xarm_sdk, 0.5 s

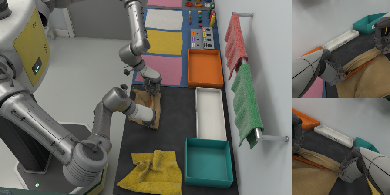R 561 -72 33, 8 16 -98, 99 -15 5, 0, tips 17 43 133, 18 59 135, 7 49 70, -11 46 62. L 569 96 37, 1 -17 -98, -100 9 -3, 0, tips 18 -44 133, 18 -60 134, 7 -47 70, -11 -45 62. Base. Camera 608 -766 1036, -5 64 -77, 100 7 0
right.set_servo_cartesian([560.6, -71.7, 33.3, 177.1, -10.0, 81.6])
right.set_gripper_position(0)
right.move_thumb(17.4, 43.3, 133.3)
right.move_index(17.6, 58.5, 135.1)
right.move_middle(7.1, 48.5, 69.6)
right.move_ring(-10.9, 45.8, 62.3)
left.set_servo_cartesian([568.8, 96.3, 36.6, -178.3, -9.9, -95.3])
left.set_gripper_position(0)
left.move_thumb(17.5, -43.6, 132.8)
left.move_index(18.1, -60.0, 134.3)
left.move_middle(6.9, -47.3, 69.9)
left.move_ring(-10.7, -45.3, 62.4)
base.move(0.0, 0.0, 0.0)

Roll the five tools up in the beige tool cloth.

right.set_servo_cartesian([556.6, -71.6, 35.4, 182.0, -10.0, 80.7])
right.set_gripper_position(144)
right.move_thumb(14.9, 27.5, 134.2)
right.move_index(15.8, 74.5, 135.2)
right.move_middle(7.1, 47.6, 78.0)
right.move_ring(-10.8, 43.5, 71.5)
left.set_servo_cartesian([565.1, 96.7, 38.4, -182.6, -9.8, -94.5])
left.set_gripper_position(138)
left.move_thumb(14.6, -27.7, 133.8)
left.move_index(16.1, -74.0, 135.3)
left.move_middle(6.9, -47.3, 78.9)
left.move_ring(-10.6, -43.4, 71.6)
base.move(0.0, -0.1, 0.0)
